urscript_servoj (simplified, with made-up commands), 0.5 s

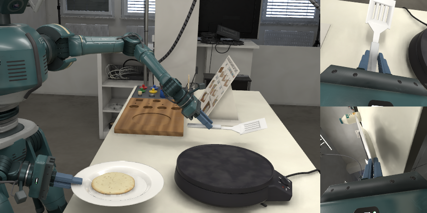R joints -19 36 -11 122 47 -19 71, 432 -174 921, 82 52 -25, -21 -13 -97, 4. L joints 93 53 -119 84 -139 44 -103, 636 405 942, 68 26 -69, 27 -96 -10, 25. Torso joints 444. Base. Camera 993 -883 1432, -39 87 -30, 91 41 3
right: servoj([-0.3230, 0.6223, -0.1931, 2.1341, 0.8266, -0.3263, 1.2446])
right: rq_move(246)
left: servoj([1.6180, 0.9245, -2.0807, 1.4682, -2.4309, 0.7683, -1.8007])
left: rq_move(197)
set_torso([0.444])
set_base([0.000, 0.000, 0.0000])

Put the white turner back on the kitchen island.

right: servoj([-0.3254, 0.6325, -0.2034, 2.1296, 0.8402, -0.2883, 1.2340])
right: rq_move(255)
left: servoj([1.4404, 0.8617, -2.0342, 1.3337, -2.5257, 0.6802, -1.5988])
left: rq_move(254)
